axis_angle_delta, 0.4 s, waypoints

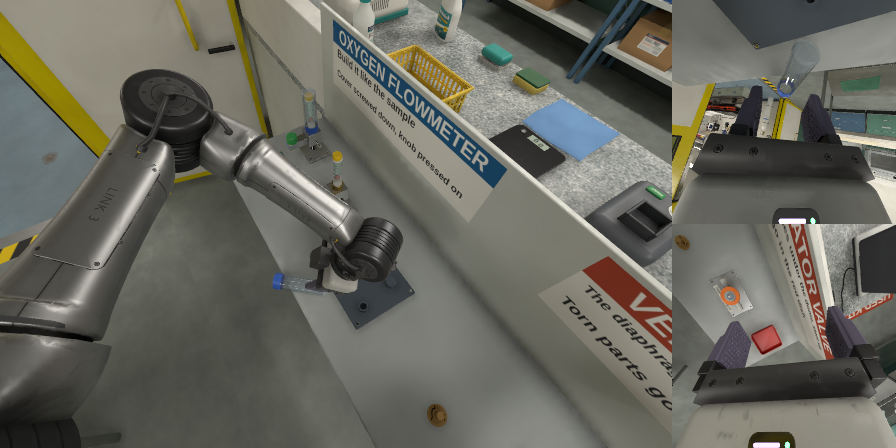R 290 -402 367, 46 6 -88, 71 -63 33, 94. L 393 174 84, -14 51 -85, -91 -40 -10, 50. Base. Head 30 59. Camera 218 34 633, 44 26 -86, 50 -87 0

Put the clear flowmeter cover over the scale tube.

right position: 0.0 0.0 0.0; rotation: 0.79 -0.60 0.12 0.1
left position: -1.0 -0.1 -1.8; rotation: 0.17 0.89 -0.41 7.2
